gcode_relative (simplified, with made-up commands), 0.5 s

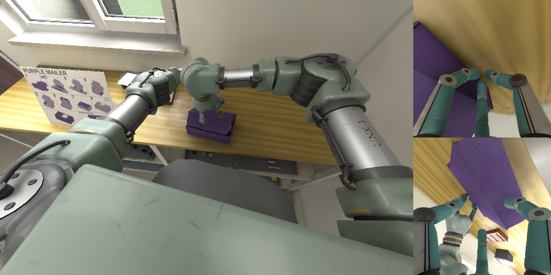R 493 120 205, 41 -2 -91, -41 89 -21, 76, tips 0 -44 146, 43 25 147, -38 22 147. L 649 121 58, -1 -35 -94, 100 0 -1, 13, tips 0 15 147, 12 -7 147, -12 -7 146. Base. Head 15 59. Camera 93 19 659, 49 13 -86, 26 -97 0

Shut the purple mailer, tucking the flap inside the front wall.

T1 G91 G1 X-9.7 Y-1.8 Z-36.6 A-0.2 B-4.1 C1.6 S74.1
T1 M100 (thumb) 0.0 -3.9 0.7
T1 M100 (index) -4.7 -2.7 -0.1
T1 M100 (middle) -5.2 3.5 0.8
T2 G91 G1 X-3.5 Y0.0 Z-0.2 A0.0 B0.0 C0.0 S13.4
